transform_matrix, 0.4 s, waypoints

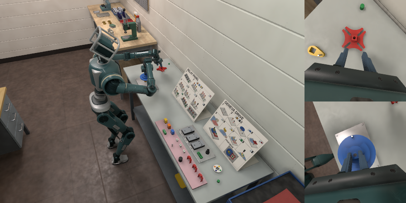R 430 83 142, 6 40 -91, 99 -14 0, 20. L 648 271 84, 36 22 -90, 50 -86 -1, 42. Base. Camera -117 -1519 1270, 26 70 -66, 93 -36 -1
right matrix: 0.129 0.990 0.059 0.430 0.906 -0.142 0.400 0.083 0.404 0.002 -0.915 0.142; gripper: 0.020
left matrix: 0.785 0.502 0.363 0.648 0.451 -0.865 0.221 0.271 0.425 -0.010 -0.905 0.084; gripper: 0.042
base: 0.000 0.000 0.000

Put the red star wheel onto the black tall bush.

right matrix: -0.007 1.000 0.003 0.432 0.913 0.005 0.407 0.131 0.407 0.005 -0.913 0.126; gripper: 0.000
left matrix: 0.698 0.638 0.325 0.685 0.571 -0.770 0.285 0.308 0.432 -0.014 -0.902 0.071
